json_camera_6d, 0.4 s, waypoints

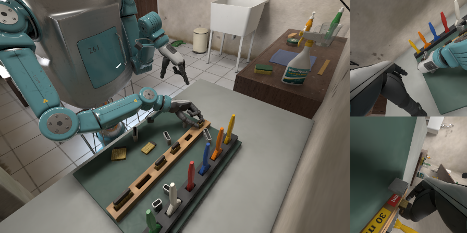R 93 23 722, 72 68 -10, 59 -53 62, 14, tips 16 28 124, 15 68 126, 7 45 63. L -2 -155 758, 2 74 67, -89 -29 35, 72, tips 15 12 123, 16 -106 124, 6 -44 74. Base. Camera 562, -3 -74 -67
{"right": {"position": [0.093, 0.023, 0.722], "rotation": [-0.368, 0.504, 0.782, 0.586, -0.527, 0.615], "gripper": 0.014, "thumb": [0.016, 0.028, 0.124], "index": [0.015, 0.068, 0.126], "middle": [0.007, 0.045, 0.063]}, "left": {"position": [-0.002, -0.155, 0.758], "rotation": [-0.455, 0.603, -0.655, -0.890, -0.289, 0.353], "gripper": 0.072, "thumb": [0.015, 0.012, 0.123], "index": [0.016, -0.106, 0.124], "middle": [0.006, -0.044, 0.074]}, "base": [0.000, 0.000, 0.000]}

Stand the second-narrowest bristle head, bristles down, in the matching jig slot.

{"right": {"position": [0.093, 0.022, 0.721], "rotation": [-0.361, 0.502, 0.786, 0.592, -0.527, 0.609], "gripper": 0.021, "thumb": [0.016, 0.022, 0.124], "index": [0.015, 0.072, 0.126], "middle": [0.007, 0.043, 0.072]}, "left": {"position": [-0.002, -0.155, 0.757], "rotation": [-0.454, 0.603, -0.656, -0.891, -0.286, 0.354], "gripper": 0.072, "thumb": [0.015, 0.012, 0.123], "index": [0.016, -0.106, 0.124], "middle": [0.007, -0.043, 0.075]}, "base": [0.000, 0.000, 0.000]}
